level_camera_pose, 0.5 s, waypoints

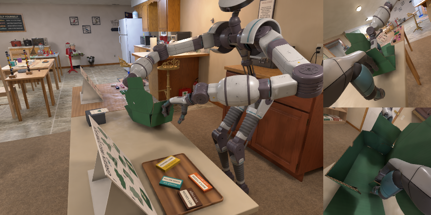R -163 545 1331, -1 100 0, 37 0 -93, 0, tips 23 45 153, 31 64 153, 6 60 150. L 58 471 1117, -25 95 18, 76 31 -57, 68, tips 21 -14 153, 30 -103 155, 5 -102 154. Base. Camera 586, -1 35 94, 100 2 0
R459636583499600500537500407000t500500500i500500500m500500500 L514618529475595518576531443068t500500500i500500500m500500500 B500500500

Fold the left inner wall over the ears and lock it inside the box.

R460640581500600500543500410000t501531487i498486494m500497499 L522627519474591531559541430069i500499500m502497500 B500500499
